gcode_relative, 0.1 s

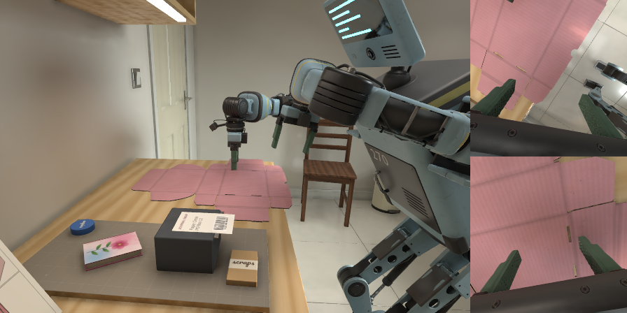R 567 -229 898, 0 1 -100, -11 -99 -1, 90. L 402 -62 1002, 22 -1 -98, -96 -16 -21, 100. Base. Camera 626 797 1228, -6 -96 -29, -100 5 1

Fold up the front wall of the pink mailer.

T2 G91 G1 X-0.4 Y-5.8 Z-19.4 A0.9 B-2.0 C-3.1 S85.5
